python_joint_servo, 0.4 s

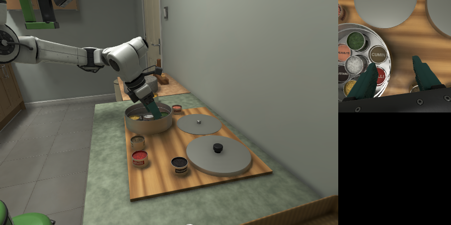R joints -58 73 85 121 -54 -95 109, 784 7 120, 41 10 -91, 25 -97 0, 66. Torso joints 385. Base. Camera 708 -684 429, 18 89 -41, 98 -20 -2
arm.servo_j([-1.009, 1.279, 1.479, 2.110, -0.938, -1.663, 1.896])
arm.gripper.move(0.066)
torso.move(0.385)
base.move(0.000, 0.000, 0.000)

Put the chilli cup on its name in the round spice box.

arm.servo_j([-0.747, 1.310, 1.517, 1.991, -1.170, -1.732, 1.514])
torso.move(0.387)
